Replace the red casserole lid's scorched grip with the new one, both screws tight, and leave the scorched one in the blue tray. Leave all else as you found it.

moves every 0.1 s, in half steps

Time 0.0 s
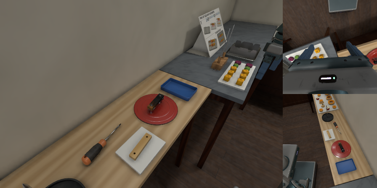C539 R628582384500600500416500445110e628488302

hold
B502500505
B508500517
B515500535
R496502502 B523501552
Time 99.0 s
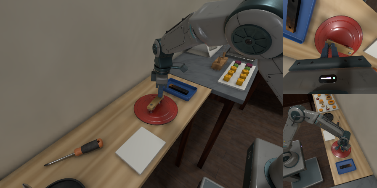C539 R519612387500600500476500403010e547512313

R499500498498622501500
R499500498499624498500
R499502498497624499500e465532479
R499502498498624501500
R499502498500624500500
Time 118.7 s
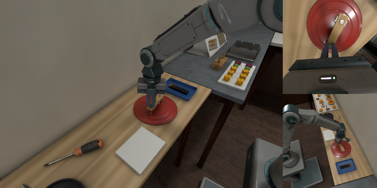C539 R507612370499600500599500489010e560504317

R500500500500624500500
R500500500500624500500
R499500498498624501500e472510471
R499500498498624501500
R499500498499622498500
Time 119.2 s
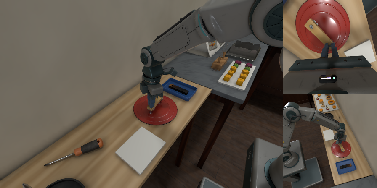C539 R507612370499600500533500406010e553506309

R499500498499622498500
R499500498498624501500e471520468
R499500498498624501500
R499502498500624500500
R499502498500624500500
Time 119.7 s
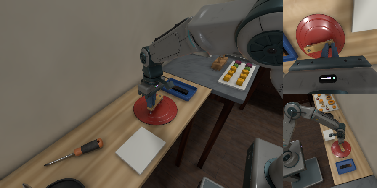C539 R507612370500600500430500429010e546511302

R499502498498624501500e468528471
R499502498497622499500
R499502498497622499500
R499502498500624500500e470534470
R499502498500624500500
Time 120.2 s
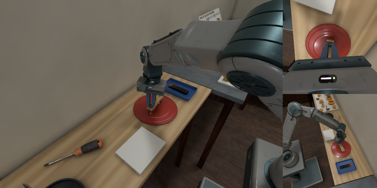C539 R507612370500600500410500543010e538518294

R499502498500624500500
R499502498498624501500e471538477
R499502498497624499500
R499502498497624499500
R499502498499624498500e475542481
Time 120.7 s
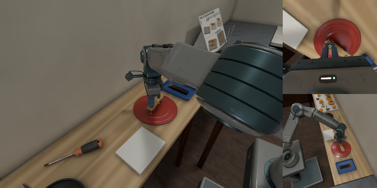C539 R507612370500600500500500600010e531528288

R498502496500622500500
R498502496500622500500e477542485
R498500496498608501511
R499500498498524501500
R500502500500434500500e509482509
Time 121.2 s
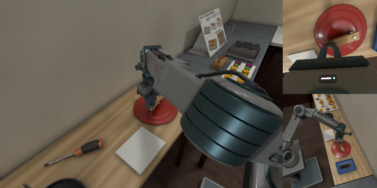C539 R507612370500600500574500567021e527536285

R504500503500386500500
R503500501502376499500
R501500502500376500500e522462518
R502500504500376500500
R501500502500376500500
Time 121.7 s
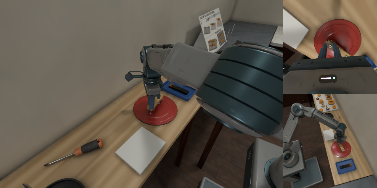C539 R507612370500600500476500597021e532526289

R500500500501376502500e526464521
R500500500501376502500
R500500500502376499500
R501500502502376499500e529468526
R500500500500376500500
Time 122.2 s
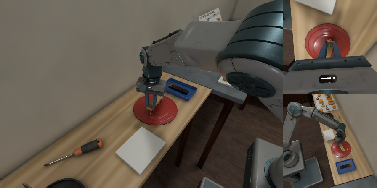C539 R507612370500600500402500520021e540517296

R500500500500378500500e529472528
R501500502500378500500
R500500500500376500500e528476529
R500498500500376500500
R500498500500376500500
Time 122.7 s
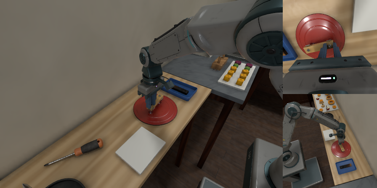C539 R507612370500600500439500421021e547510303

R500500500501376502500e528482529
R500500500500376500500
R502500499500376500500
R501498502500376500500
R501498502500378500500e521490525
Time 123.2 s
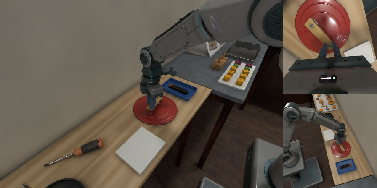C539 R507612370500600500535500406021e555506312

R500498500500378500500
R500500500500376500500
R501500502501376502500
R500500500501376502500
R500500500500376500500e518496522
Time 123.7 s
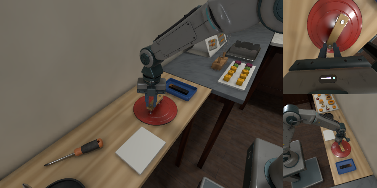C539 R507612370500600500600500491021e561504319

R500500500502386499500
R500500500500426500500
R502500499500472500500
R500500500500496500500
hold
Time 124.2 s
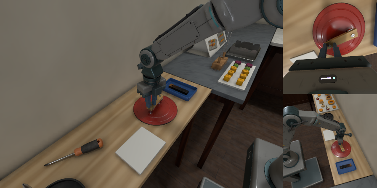C539 R507612370500600500584500555021e563503322

hold
hold
R499500498500508500479
R499500498500550500500
R499500498500596500500
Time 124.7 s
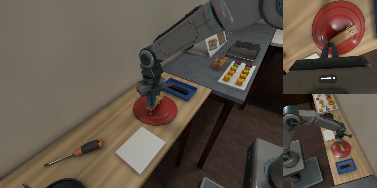C539 R507612370500600500591500542010e562503321

R499500498498620501500e478504473
R499500498498624501500
R499500498500624500500
R499500498500624500500
R499500498500624500500e475510468
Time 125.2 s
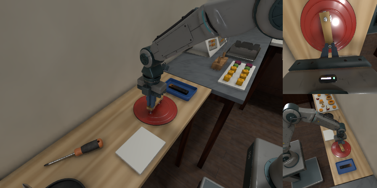C539 R507612370500600500578500438010e557505314

R499500498500624500500
R497500499500622500500
R497500499498622501500e472514471
R497500499498624501500
R497500499500624500500
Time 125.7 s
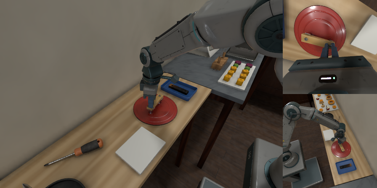C539 R507612370500600500467500405010e550508306

R497500499500624500500e471520470
R497500499500624500500
R497500499500624500500
R497500499498624501500e469528469
R497500499500624500500
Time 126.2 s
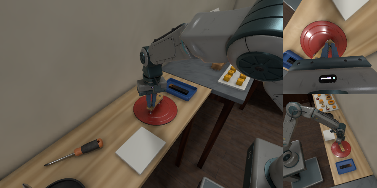C539 R507612370500600499401500489010e543514298

R497500499500622500500
R497500499500622500500e471532472
R497500499500624500500
R497500499500624500500
R499500498498624501500e472540476
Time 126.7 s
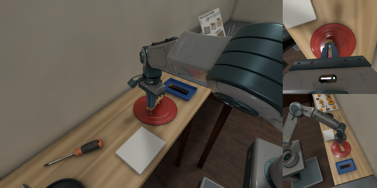C539 R507612370500600500446500584010e535522291

R499500498498624501500
R498500496500624500500
R498500496499624498500e475540481
R498500496499624498500
R499500498498622501500
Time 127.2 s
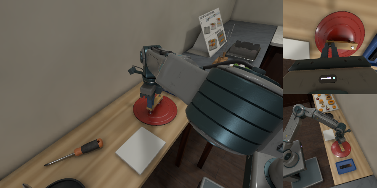C539 R507612370500600500553500585010e528533286

R499500498498606501511e481534489
R499500498500524500500
R499500498500434500500
R503502501500386500500e519466515
R504500503500376500500
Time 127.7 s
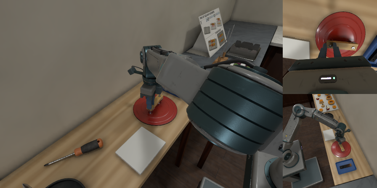C539 R507612370500600500531500595020e528533286

R501500502500376500500
R501500502501376502500e523462520
R502500504501376502500
R502500499500376500500
R500500500500376500500e527464522
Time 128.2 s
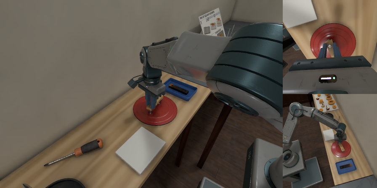C539 R507612370500600500428500569021e535522292

R500500500501376502500
R500500500501376502500
R500500500500376500500e529470526
R501500502502378499500
R500500500502378499500
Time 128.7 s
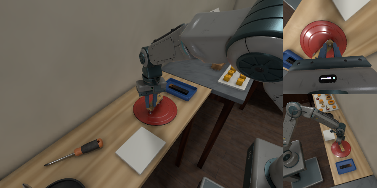C539 R507612370500600500406500465021e542514298

R501500502500376500500e529476528
R501500502500376500500
R500500500500376500500
R500498500500376500500e526482530
R500498500500376500500
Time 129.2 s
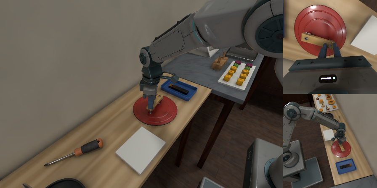C539 R507612370500600500491500400021e550508306

R500500500500376500500
R501500502500378500500
R501500502500378500500e521490525
R500498500501376502500
R502500499500376500500
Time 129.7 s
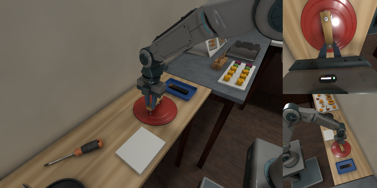C539 R507612370500600500579500439021e557505314

R501500502500376500500
R498500501500376500500e519494524
R500498500500376500500
R502498499500386500500
R501500502500428500500
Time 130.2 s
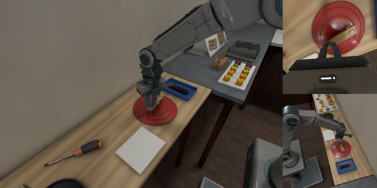C539 R507612370500600500587500550021e562503321

R500500500500472500500
hold
hold
hold
R499500498500508500479
R499500498500550500500
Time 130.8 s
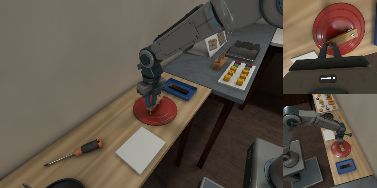C539 R507612370500600500585500553016e563503322

R499500498500596500500e483504475
R501500497501620502500
R499500498501622502500
R499500498498622501500e475506472
R499502498498624501500
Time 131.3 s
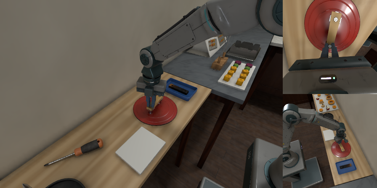C539 R507612370500600500590500457010e558504315

R499502498500624500500
R499502498500624500500
R499502498498624501500e473514469
R499502498498624501500
R499502498497624499500
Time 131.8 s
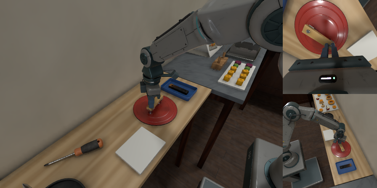C539 R507612370499600500511500401010e552507307

R499502498497622499500
R499502498500622500500e469522469
R499502498500624500500
R499502498500624500500
R499502498498624501500e467530470
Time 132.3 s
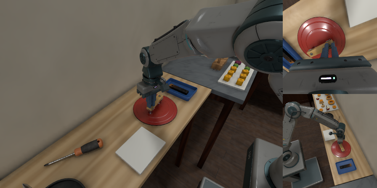C539 R507612370500600500416500446010e544512300

R499502498498624501500
R499502498497624499500
R499502498497622499500e469536473
R499502498499622498500
R499502498499624498500
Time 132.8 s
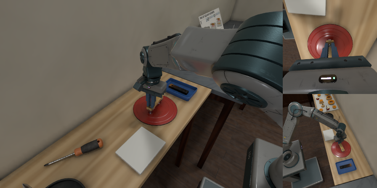C539 R507612370500600500421500562010e536521292

R499502498500624500500e472538476
R499502498500624500500
R498502496498624501500
R498502496498624501500e473542482
R498502496497624499500
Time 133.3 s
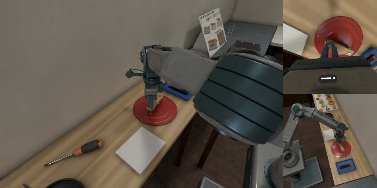C539 R507612370499600500522500598010e530531286

R498502496497624499500
R498502496497614499500e480538487
R498502496498574501500
hold
hold
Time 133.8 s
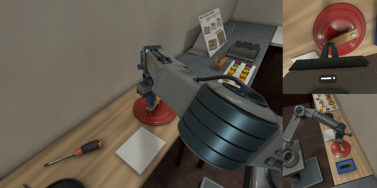C539 R507612370500600501584500554010e526538284

hold
R498498496497500499511
R497492495499498498535
R490470489500492500500
R479452481501480502500
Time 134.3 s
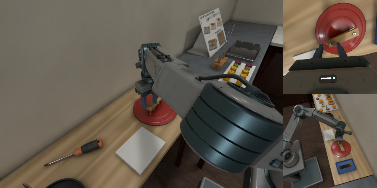C539 R506609368500600501583500556045e526537283

R448462459506452508500
R414484436513424516500e525474443
R394496421520410530500e533468432
R388496419523410547500e545454442
R392496422521416564500e553438471
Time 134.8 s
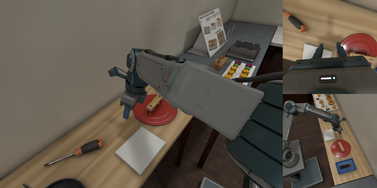C539 R481604350471595507526501597045e534528270

R397496424512422572500e547438508
R408498427501430578500e524454544
R417502432491436580500e494486568
R429514442488446575500e467522572
R443532453487460560500e451552563
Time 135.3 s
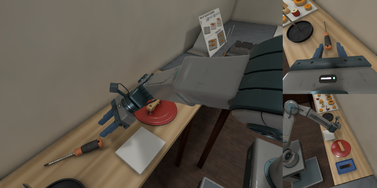C539 R459606333423558474468500595045e537521280

R463536467487474538500
R484520486493488517500
hold
R503500501
hold
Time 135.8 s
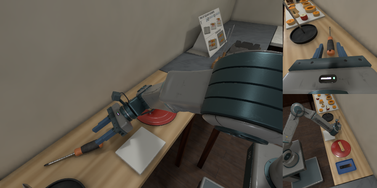C539 R455610329419547465460500592045e531528285

hold
hold
R501500502
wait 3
R479526490500502500500
R458550483
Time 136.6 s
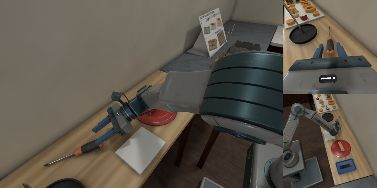C539 R455610330419547465460500592045e531529285

R452560479e472548494
R466548486e477544494
R482526491
hold
R500500500
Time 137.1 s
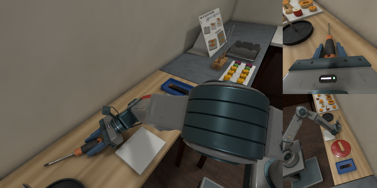C539 R447622326419547466461500592045e526538285

R503500501501500502460
R500500500500500500460
R500498500498502501464
hold
R500500500500500500500
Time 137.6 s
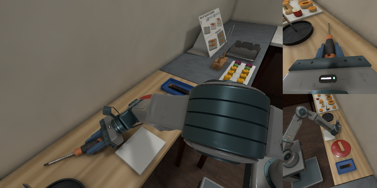C539 R447622326418547466462500592033e526538285

hold
hold
hold
R514466511
R529432521501496497500e525452505
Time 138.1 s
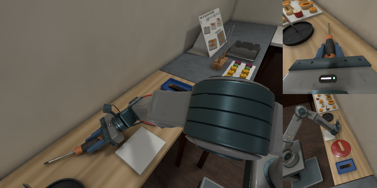C539 R448618327419547466461500592033e527536285

R533404539507486487500e531444513
R528398551513476476500e527454527
R529394566518470469500e521464538
R537398575521466467500e512480547
R548410583527462464500e504496558
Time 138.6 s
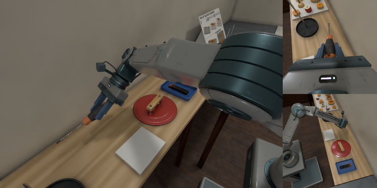C539 R457591343443570457440500580033e533525292

R553422588531458464500e497510566
R554432582536456464500e495516563
R553442574541454466500e495518554
R554450563543454470500e498514532
R555452553545454473500
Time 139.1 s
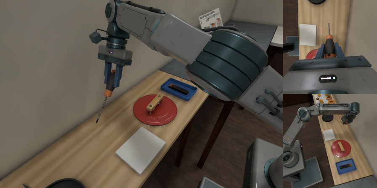C539 R471575362484595472413500549033e532528306

R560458539547454479500
R563464529549454482500
R572470520551454486500
R579474514553454489500e523466381
R589484509553454494500e538464365
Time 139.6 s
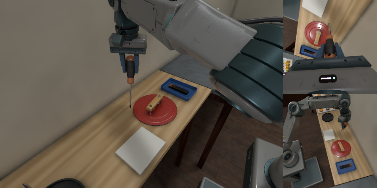C539 R488567369500600510401499513033e535522289

R594494505550456497500e551462365
R589512505540464500500e555468390
R572526505530474501500
R540524505516486501500
hold
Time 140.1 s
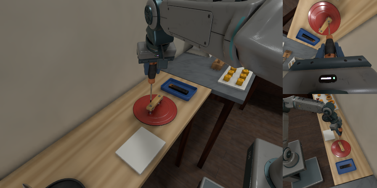C539 R507569370493591540401500485033e547515266

hold
R501502497
hold
R500504500
R498516501
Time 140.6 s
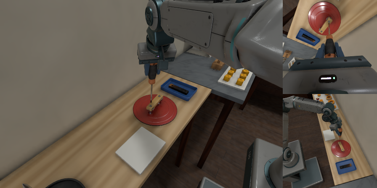C539 R507569370493591541401500485033e547515265

R497528499
R497528499
R500522500500508500500
R501512502500548500500
R501506497499592498500e420594506
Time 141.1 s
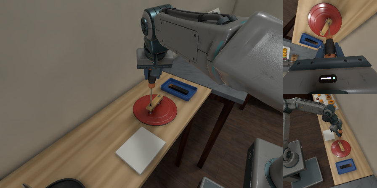C539 R507574370498591541400499498033e543519264

R497504499498616496500
R499504498499622498500
R503502501500622500500e438574582
R502500499500622500500
R502502499499622498500e482516603
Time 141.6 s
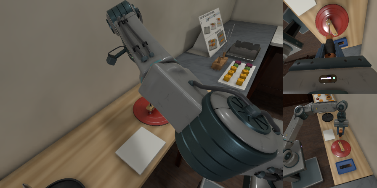C539 R507575370538591516460501592033e525541281

R504502498499620498500e510470605
R504500498500620500500e529442604
R502500499499614498500e539444592
R502500499499574498500e528464560
R502500499500532500500
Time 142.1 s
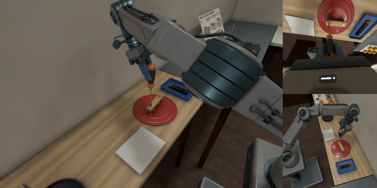C539 R507575370537591482542501591033e530531304

hold
hold
R502484499497492499500e509486504
R502472499499484498500e518474504
R502474499500488500500e515478504
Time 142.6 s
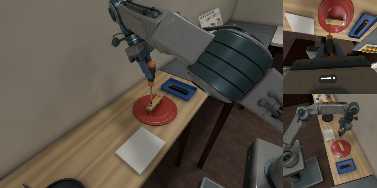C539 R507572369538591485537500593033e532527305

hold
R498500501
hold
hold
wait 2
R499498498
